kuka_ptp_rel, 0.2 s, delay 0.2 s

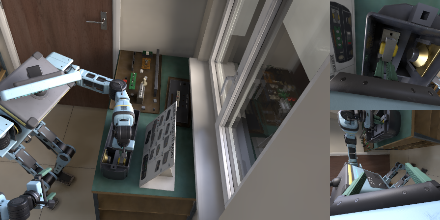R joints 111 88 -69 110 148 -80 -1, 397 -322 233, -6 85 -53, 36 -47 -80, 110. L joints 119 12 -86 74 -94 93 -12, 576 32 77, 0 0 -100, -96 -27 0, 8. Torso joints 334. Base. Camera 943 -758 1461, -15 65 -75, 92 36 13

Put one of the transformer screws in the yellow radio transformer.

L: PTP_REL {A1 -0.31, A2 -0.02, A3 -0.17, A4 -0.02, A5 -0.23, A6 -0.30, A7 0.00}
L: GRIP(0.0)
